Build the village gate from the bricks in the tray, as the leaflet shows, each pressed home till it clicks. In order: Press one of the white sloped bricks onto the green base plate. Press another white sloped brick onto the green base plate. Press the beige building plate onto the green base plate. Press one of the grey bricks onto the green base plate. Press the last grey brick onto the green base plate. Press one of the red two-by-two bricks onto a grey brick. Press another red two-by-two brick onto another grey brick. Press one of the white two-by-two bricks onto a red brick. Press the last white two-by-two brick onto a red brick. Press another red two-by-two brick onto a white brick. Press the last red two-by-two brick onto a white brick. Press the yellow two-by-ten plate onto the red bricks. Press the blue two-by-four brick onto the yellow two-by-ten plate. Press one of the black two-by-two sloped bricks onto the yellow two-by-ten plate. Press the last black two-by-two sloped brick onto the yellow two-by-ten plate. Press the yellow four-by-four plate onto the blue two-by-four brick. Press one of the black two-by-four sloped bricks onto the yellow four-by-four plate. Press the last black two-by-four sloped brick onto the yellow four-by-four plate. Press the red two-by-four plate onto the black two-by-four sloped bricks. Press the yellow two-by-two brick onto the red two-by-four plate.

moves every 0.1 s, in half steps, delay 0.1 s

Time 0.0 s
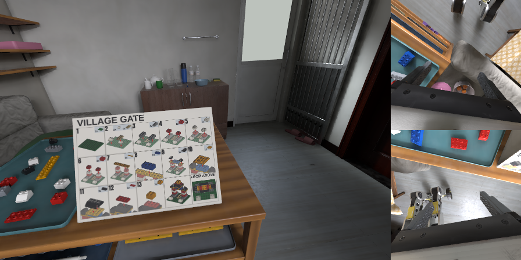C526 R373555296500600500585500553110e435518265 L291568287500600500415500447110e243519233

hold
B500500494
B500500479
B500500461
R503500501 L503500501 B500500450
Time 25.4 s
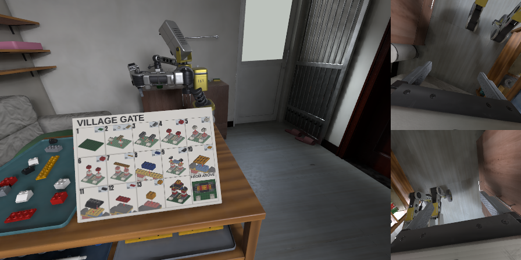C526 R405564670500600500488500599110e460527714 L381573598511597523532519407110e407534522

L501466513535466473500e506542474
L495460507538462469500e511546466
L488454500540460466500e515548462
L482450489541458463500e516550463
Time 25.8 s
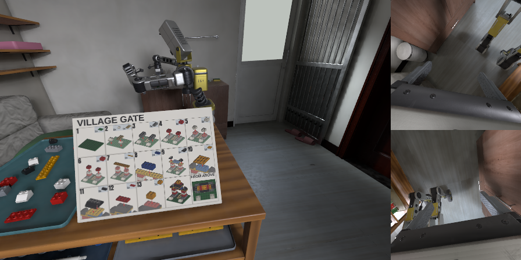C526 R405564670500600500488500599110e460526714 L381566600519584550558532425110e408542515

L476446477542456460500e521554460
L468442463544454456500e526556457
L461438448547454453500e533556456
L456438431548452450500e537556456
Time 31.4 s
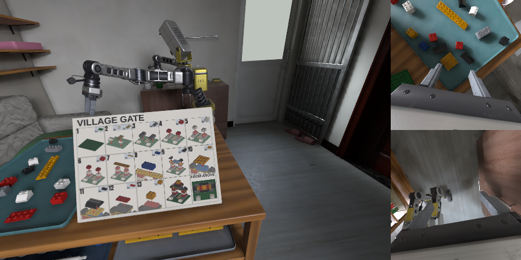C526 R405564670500600500488500599110e460526714 L366561440478594474425500566064e408528517

L536544491512442493500
L535544494515442494500
L535544494516440496500
L535542494514440497500
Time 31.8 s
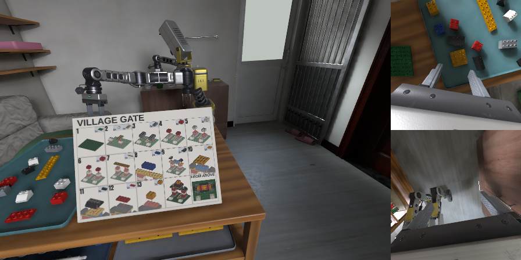C526 R405564670500600500488500599110e460526714 L373570438493597478404500529062e408532514

L535542494515442498500
L534542495514442501500
L533542493515440503500
L529540495514442504500
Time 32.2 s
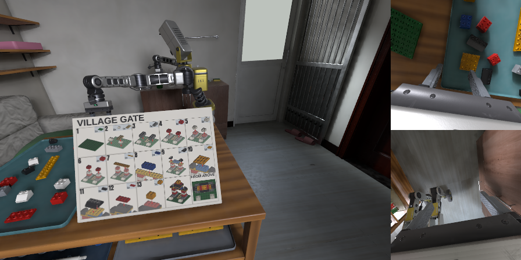C526 R405564670500600500488500599110e460526714 L381579437502599487401500486062e410535508

L528538496514448504500
L523534496512454505500
L519526496508462507500
L511516499505476504500
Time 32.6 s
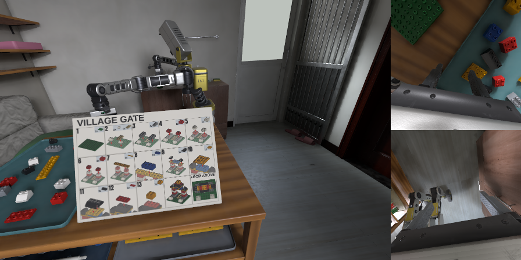C526 R405564670500600500488500599110e460526714 L386587436502600498414501449062e411537504

hold
hold
hold
B502500504
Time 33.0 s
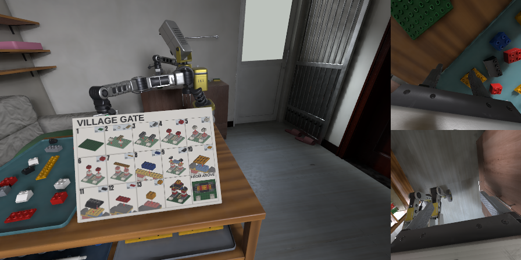C526 R405564670500600500488500599110e460526714 L388589435500600500420500440062e412538503

B511500516
B523501532
L501502497 B535502548
R496500498 B544502560
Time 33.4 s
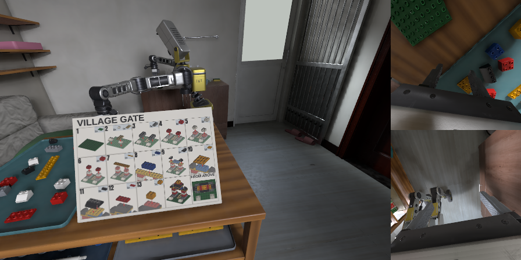C526 R394564664500600500481500598110e450526712 L392589429500600500424500435062e411538499

L502502496 B549502567
B551503569
R499500498 B549503567
B543503560
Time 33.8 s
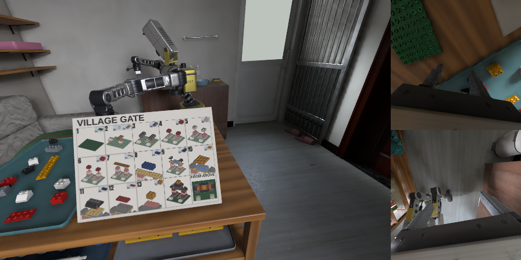C526 R360564640500600500463500593110e407527699 L405589408500600500438500422062e410538482

B534502549
R504500502 B524501534
L499498503 B512500517
R503500505 L497498502 B507500498
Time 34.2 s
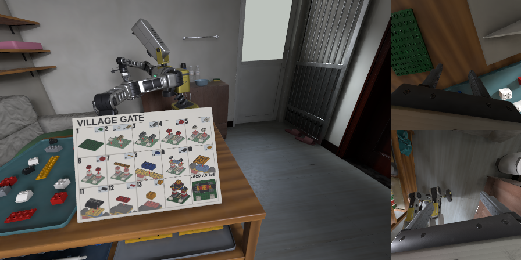C526 R341564620500600500451500587110e375527682 L415590396500600500449500414062e411538469

R502498503 B513500480
B525499464
R496502498 L493502499 B538498450
R499502503 L494500501 B546498439
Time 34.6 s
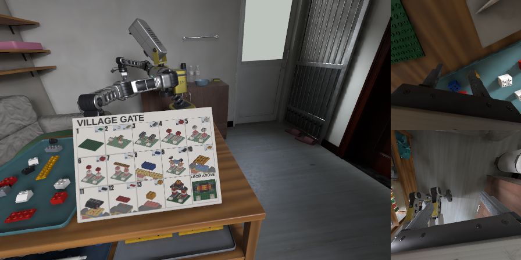C526 R339563624500600500457500590110e376526683 L396589396500600500443500418062e401538468

B551497432
L498500501 B551497431
B549497434
B542498443
